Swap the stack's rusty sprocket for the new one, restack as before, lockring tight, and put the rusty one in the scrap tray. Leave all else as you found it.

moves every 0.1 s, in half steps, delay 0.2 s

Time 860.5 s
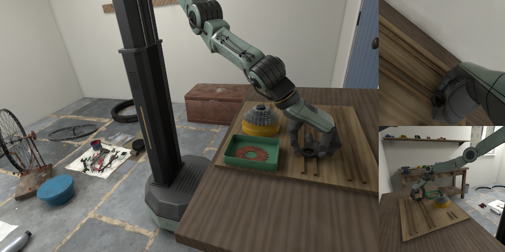C529 R571605384500600500592500460044t520526649i531589650m508589649r487548579e510516465

Rt500507500i500494500m500495500
Rt500510500i500491500m500492500
Rt500505500i500494500m500495500
Rt500502499i500498499m500499499
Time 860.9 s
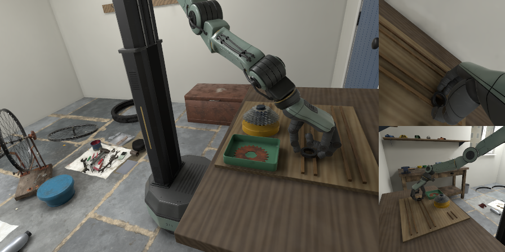C529 R571605384500600500592500460040t520527649i531585650m508587650r487548580e510516465

Rt501507498i500497499m500498499r500500498
Rt501512497i499496498m500496498r500500496
Rt501513498i499495499m500495499
Ri499494499m500494498r500500496
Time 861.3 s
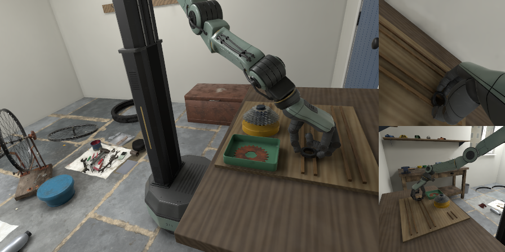C529 R571605384500600500592500460038t520528649i531584650m508586650r487549579e510516465

Rr500500497
Rr500500497
Rr500501497
hold
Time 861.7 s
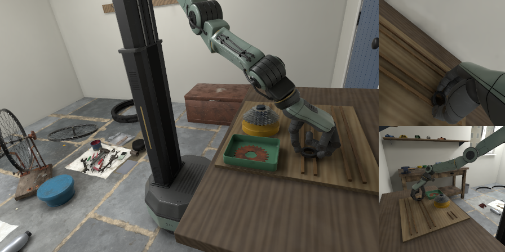C529 R571605384500600500592500460037t520529649i531584650m508585650r487549574e510516465

R500496500r500501497
R500474500500496500500
R498452504500490500500r500501497
R495434509500476500500
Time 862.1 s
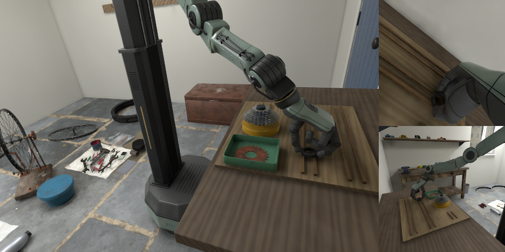C529 R571605384500600500592500460037t520528649i531584650m508585650r487550571e510516465

R491426521500464500500
R484428537500456500500r500501499
R474440556503452500500
R467458575503450500500
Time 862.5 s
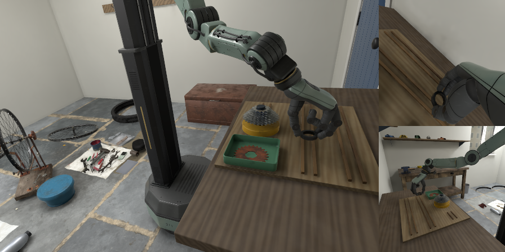C529 R570591386500600499597500476037t520528649i531584650m508585650r487551568e507521467

R461478587503448500500
R458494596503446500500
R457502599503444500500
R456506600504444502500
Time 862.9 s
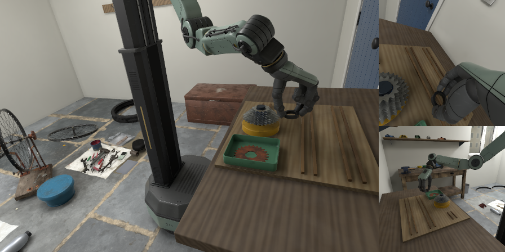C529 R562582404500600499598500518037t520528649i531584650m508585650r487551567e503528473

R458506596504446502500
R466504581503462500500
R475504560503478500500
R486502533
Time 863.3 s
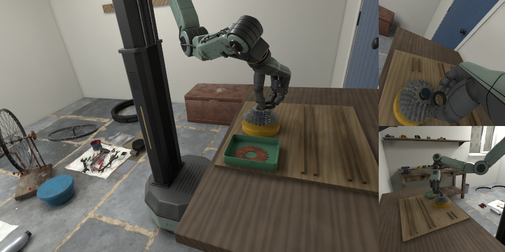C529 R552582425500600499584500555037t520528649i531584650m508585650r487551567e499537482

R495502509503496503500
hold
hold
R501508502502496499500
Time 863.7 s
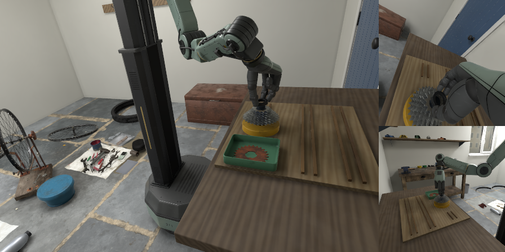C529 R550583431500600499579501561037t520528649i531584650m508585650r487551567e498541487

R500516503502492499500
R498516501500490500500
R500512500500492500500
R500508500500496500500
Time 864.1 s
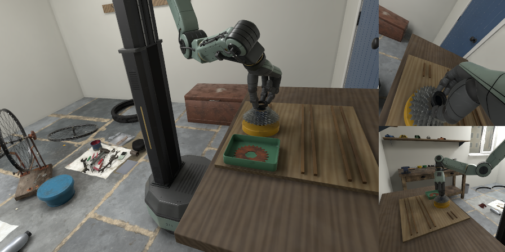C529 R550585431500600501577500564037t520528649i531584650m508585650r487551567e498540487

hold
hold
R501500502500522500500
R501500502500548500500
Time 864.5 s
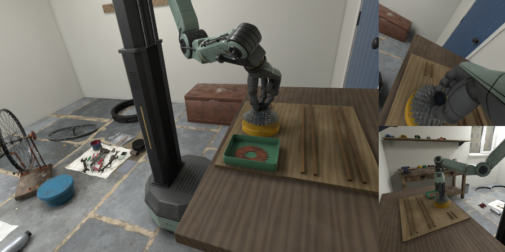C529 R549587431500600500575500566037t520528649i531583650m508585649r487551567e499540486

R501500502500568500500
R501500502500582500500
R501500502499586498500
R503500500499584498500
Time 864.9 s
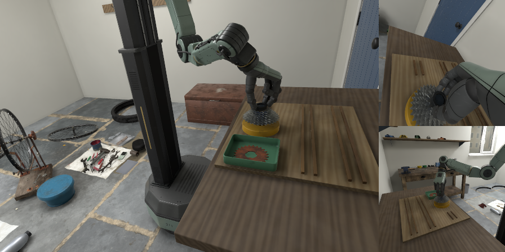C529 R550587431499600501595501531037t519528649i531583650m508585649r487551567e495545493

R502500499500582500500
R502500499498576501500
R502500499497570500500
R502500499497568500500
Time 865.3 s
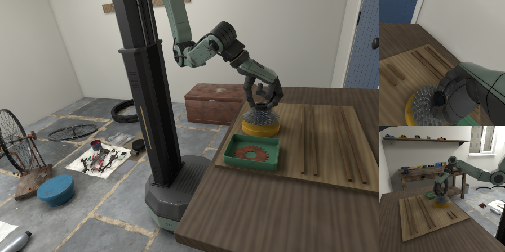C529 R550587431499600501595501468037t519528649i531583650m508585649r487551567e489553510

R502500499500566500500
R502500499500564500500
R502500499498564501500
R502500499498564501500t502512497m500496499
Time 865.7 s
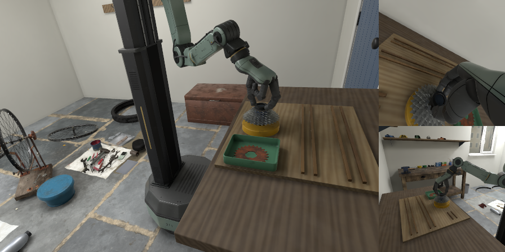C529 R550587431500600501571501429037t519528649i531583650m508585649r487551567e488556521

R502500499500564500500
R502500499500564500500
R500502500498566501500
R499500498500570503500
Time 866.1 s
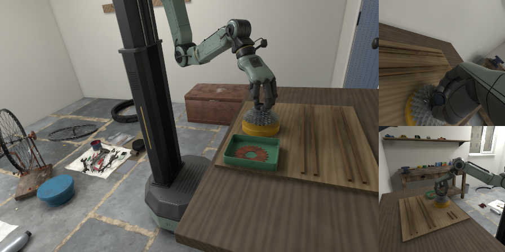C529 R550587431500600501523500403037t519528649i531583650m508585650r487551567e489557525

R500500497501574502500
R500500497501576502500
R499500498501580502500
R499500498501582502500
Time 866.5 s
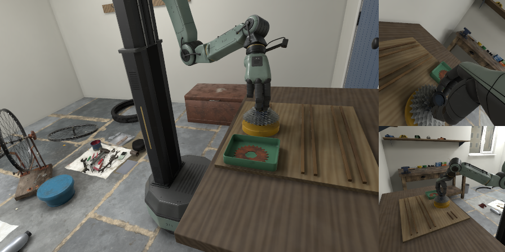C529 R550587431500600500476500403037t520528649i531583650m508585649r487551567e496555521

R499500498501574502500
R499500498501558502500
R500500500501534502500
hold
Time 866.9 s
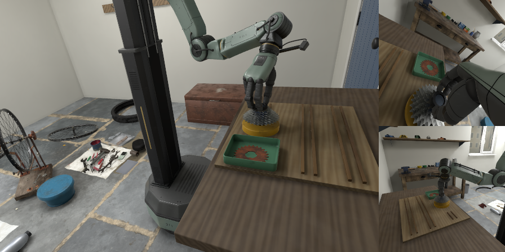C529 R550587431500600499422499437037t519528648i531583650m508585649r487551567e508550512

hold
Rt502510498i499496499m500497499
R497500500503498500500t501504500i500498500m500499500
Rt499500500i500501500m500501500
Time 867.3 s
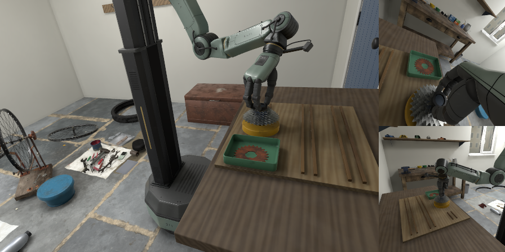C529 R550587431500600499416499445037t519528648i531583650m508585650r487551567e512547509

R498500501500494500500t500499500
R498500501500476500500i500501500m500501500
R498500501500454500500t500500499i500501500m500501500
R498500501500434500500t499498500i500503500m500503500
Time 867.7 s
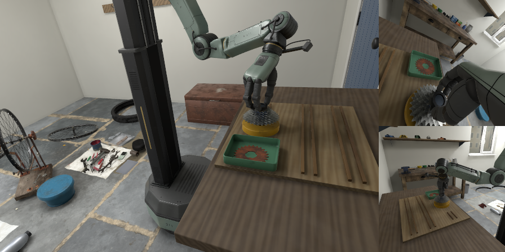C529 R550586431500600500419500441040t519526649i531584650m508586650r487551567e511548509

R498500501500422500500t499498500m500502500
R498500501499418498500
R500500500499422498500i500502500r500498504
R500500500499426498500t501500500r500497507
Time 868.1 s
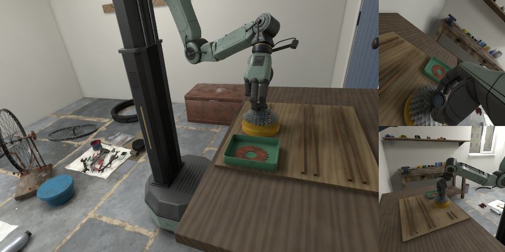C529 R550587431499600500459500409045t519524649i531587650m508588650r487551567e502553517

R500500500500428497500r500497508
R500500500500432497500r500499507
R500500500499436498500t500501500r500500505
R500500500499436498500
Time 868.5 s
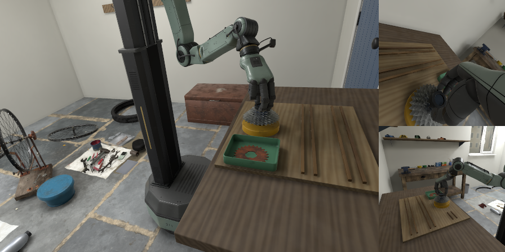C529 R550587431499600500514501401046t519523649i531588650m508588650r487548575e492556524

R500500500500436500500r500500502
R500500500502436499500
R500500500502436499500
R499498498500434497500
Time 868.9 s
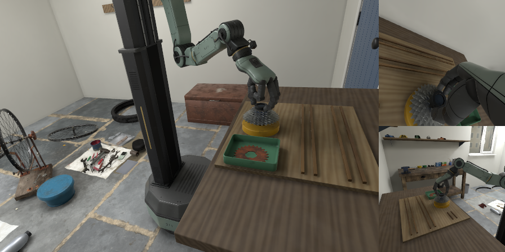C529 R550587431499600500560500420045t519524649i531588650m508588650r487548579e488557524

R499500498502430499500
R500500500500428500500
R500500500500426500500
R499500498502422499500
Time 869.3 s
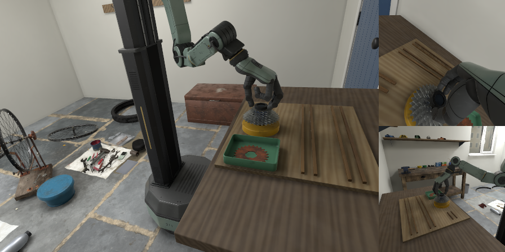C529 R550587431499600500592500461045t519524649i531588650m508588650r487548580e488555516

R499498498503418500500
R500498500501414502500
R500498500501414502500
R501498502503428500500
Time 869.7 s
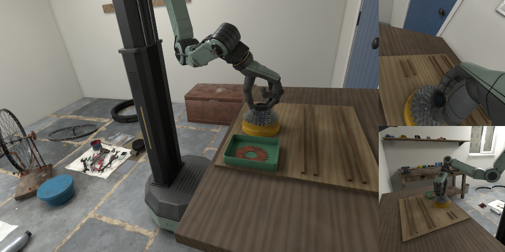C529 R550587431500600499599500513045t519524649i531588650m508588650r487548580e492549501

R501498502503444500500
R500500500501468502500
hold
hold
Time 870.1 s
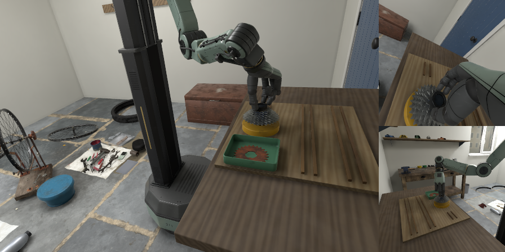C529 R550587431501600500576500565045t519524649i531588650m508588650r487548580e498541487

hold
Rt500502500i500497500m500498500
R500500500500502500500t500505500i500494500m500495500
Rt500508500m500492500
R500500500500506500500t500499500i500494500m500499500
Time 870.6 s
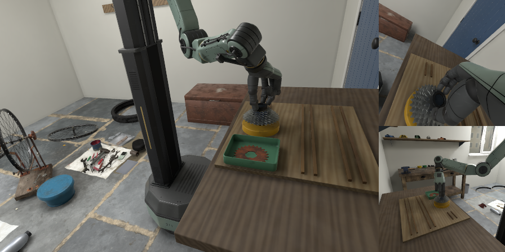C529 R550587431500600500575500566045t519524649i531588650m508588650r487548580e499540486

R500500500500526500500t500502499i499498499m500499499
R500500500500546500500t501508499i499497499m500497499r500501497
R498500501500566500500t501513498i499496499m500495499r500500496
R500500500500582500500t501508499i499497499m500497499
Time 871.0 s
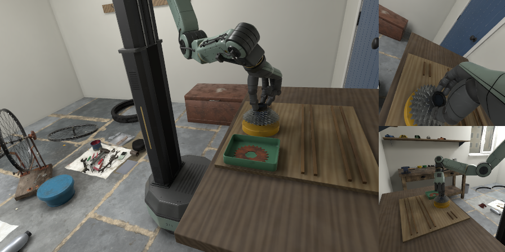C529 R550587431500600500581500559039t519526649i531583650m508585650r487548580e498541488

R500500500500586500500i499496499m500496499r500500497
R501500502497584500500t502508498i499495499r500500497
R501500502497580500500t502510498i499494499m499495498r500500497
R500500500500574500500r500501497
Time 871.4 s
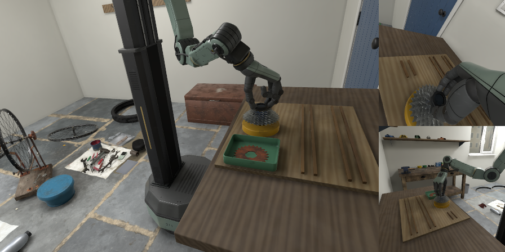C529 R550587431499600501600500505038t519528649i531584650m508585650r487548575e491550502

R500500500500572500500t502512498i499493499m500494498r500501497
R500500500500568500500t501512498r500501497
R500500500500566500500
R500500500498566501500m500495499r500501498
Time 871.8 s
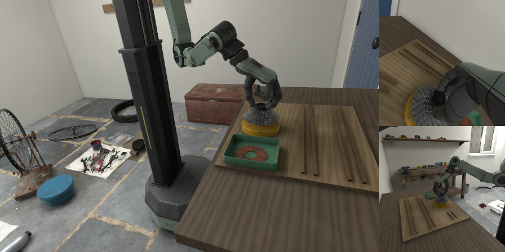C529 R550587431500600501586501449037t520528649i531583650m508584649r487549571e488555517

R500500500498564501500
R500502500500564500500
R500502500500564500500r500501499
R500500500498564501500
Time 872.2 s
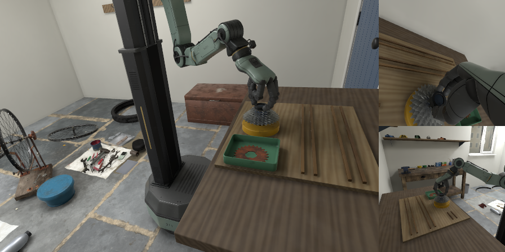C529 R550586431500600500555501417037t519528649i531583650m508584650r487550569e488557524

R500502500498566501500
R500502500500568500500
R500500500501572502500
R500502500501576502500
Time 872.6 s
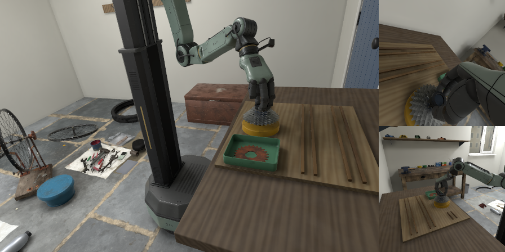C529 R550586431500600500503500400037t519528649i531583650m508584650r486551568e492556524

R500502500501580502500
R500500500501580502500
R500500500501572502500
R500500500501558502500
